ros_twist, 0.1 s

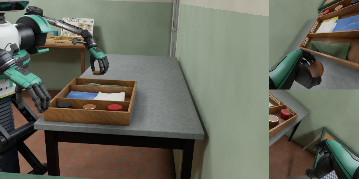R 442 -221 990, 1 1 -100, 94 33 1, 63, tips 15 8 125, 21 86 126, 3 86 125, -12 86 122, -27 88 109. L 251 464 926, 1 1 -100, -96 27 -1, 52, tips 15 -15 124, 21 -82 125, 4 -83 125, -13 -75 122, -27 -78 109. Base. Camera 1070 -822 1325, -39 86 -32, 91 42 3

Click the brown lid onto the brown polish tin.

right_twist: {linear: {x: 0.000, y: 0.000, z: 0.000}, angular: {x: 0.00, y: 0.00, z: 0.00}}
right_gripper: {position: 0.063}
right_thumb: {thumb_x: 0.000, thumb_y: 0.000, thumb_z: 0.000}
right_index: {index_x: 0.000, index_y: 0.000, index_z: 0.000}
right_middle: {middle_x: 0.000, middle_y: 0.000, middle_z: 0.000}
right_ring: {ring_x: 0.000, ring_y: 0.000, ring_z: 0.000}
right_little: {little_x: 0.000, little_y: 0.000, little_z: 0.000}
left_twist: {linear: {x: 0.121, y: -0.047, z: 0.053}, angular: {x: 0.00, y: 0.00, z: 0.00}}
left_gripper: {position: 0.037}
left_thumb: {thumb_x: 0.000, thumb_y: 0.000, thumb_z: 0.000}
left_index: {index_x: 0.000, index_y: 0.000, index_z: 0.000}
left_middle: {middle_x: 0.000, middle_y: 0.000, middle_z: 0.000}
left_ring: {ring_x: 0.000, ring_y: 0.000, ring_z: 0.000}
left_little: {little_x: 0.000, little_y: 0.000, little_z: 0.000}
cmd_vel: {linear: {x: 0.000, y: 0.000}, angular: {z: 0.00}}
